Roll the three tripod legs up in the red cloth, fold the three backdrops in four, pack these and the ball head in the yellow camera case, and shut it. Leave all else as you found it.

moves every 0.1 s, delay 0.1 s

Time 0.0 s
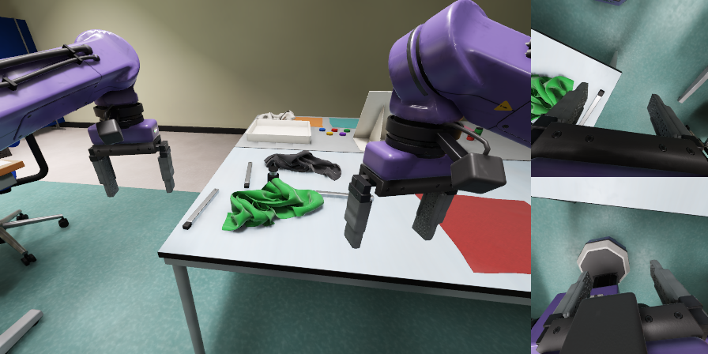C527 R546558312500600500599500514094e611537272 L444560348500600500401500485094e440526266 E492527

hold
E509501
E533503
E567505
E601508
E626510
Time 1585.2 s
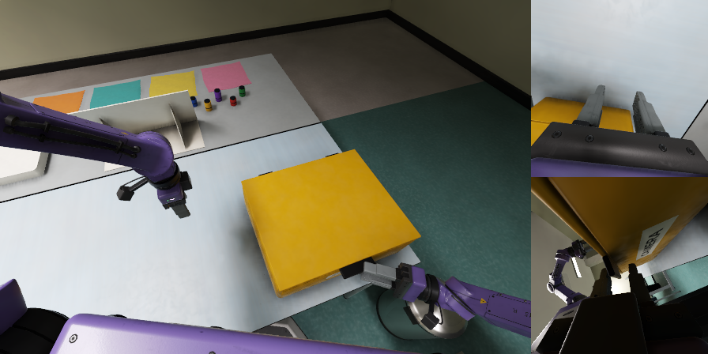C554 R569667290407516532508597476030e637584236 L448643326500600500466500594046e409526285 E506554

R501499500
R503498499500500500510
R504498498
R507497497500500500507
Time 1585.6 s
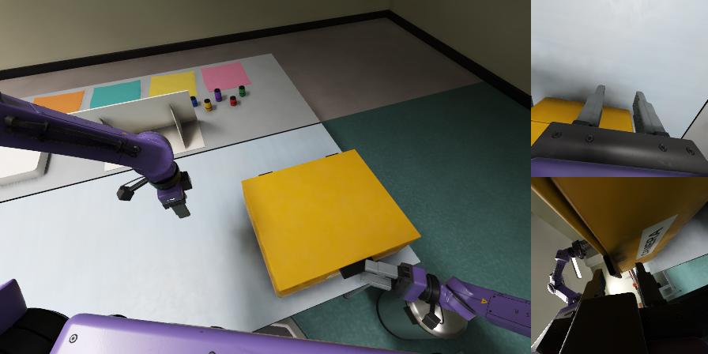C554 R570666290407516532508597476050e637584235 L448643326500600500466500594046e409526285 E506554

R512497494
R518497492500500500506
R523498489
R527498486500500500506
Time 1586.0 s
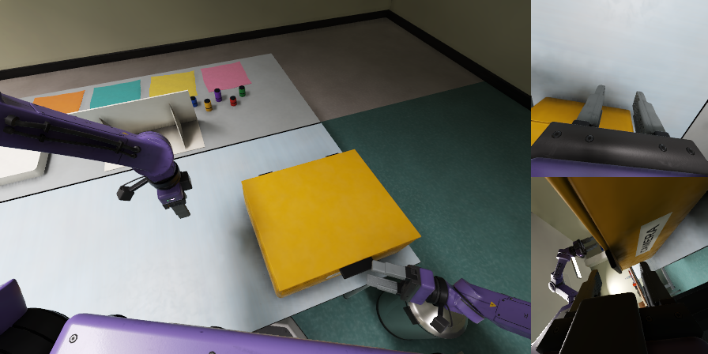C554 R574665288407516532508597476063e638583233 L448643326500600500466500594046e409526285 E506554

R529497485
R529496484500500500504
R528495485
R527494485500500500504
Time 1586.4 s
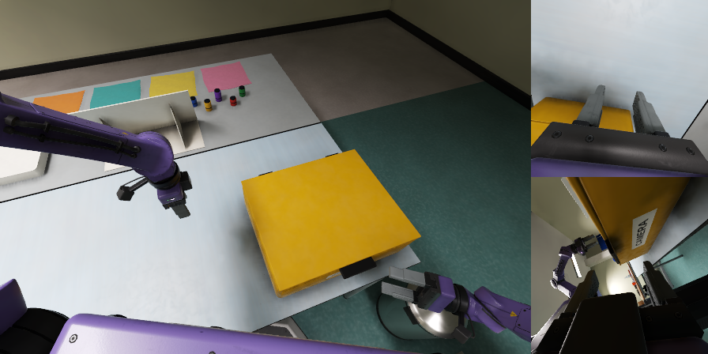C554 R583664283407516532509597476073e638581228 L448643326500600500466500594046e409526285 E506554

R527493485
R526491485
R524491486
R520491488500500500503
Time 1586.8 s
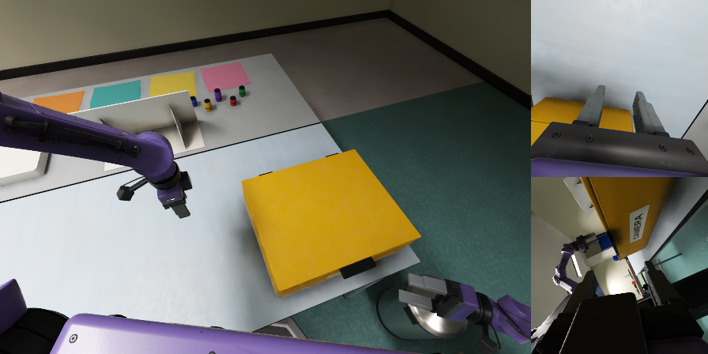C554 R592662279407517533509597475077e638579222 L448643326500600500466500594046e409526285 E506554

R515493491
R509496494
R505498497
hold
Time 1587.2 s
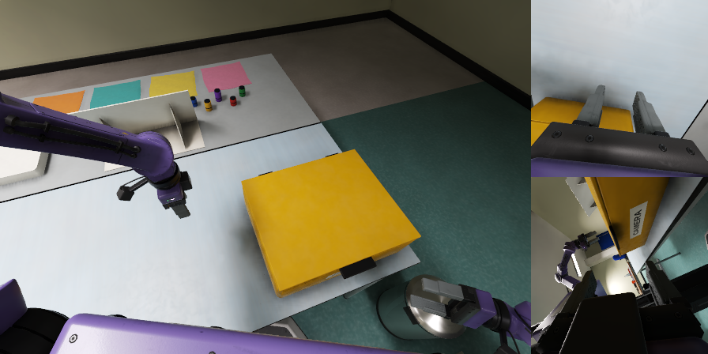C554 R597660276407517533509597475080e637577218 L448643326500600500466500594046e409526285 E506554

hold
hold
hold
hold
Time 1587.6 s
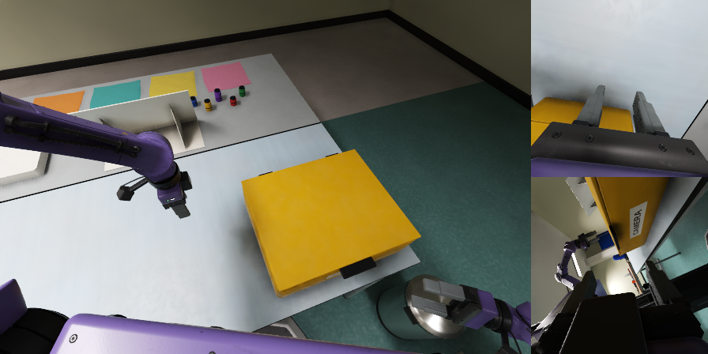C554 R597660275407517533509597475080e637577218 L448643326500600500466500594046e409526285 E506554

hold
hold
hold
hold
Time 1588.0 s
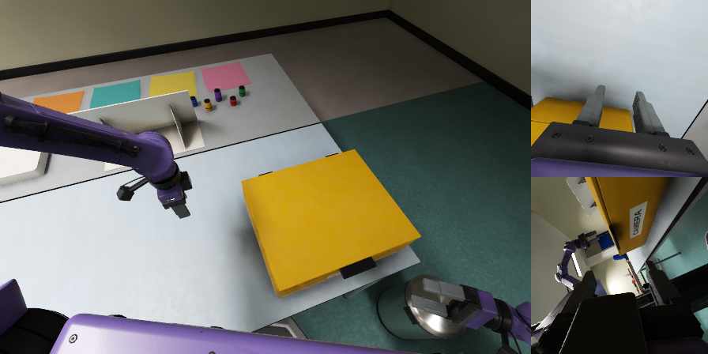C554 R597660276407517533509597475080e637577218 L448643326500600500466500594046e409526285 E506554

done
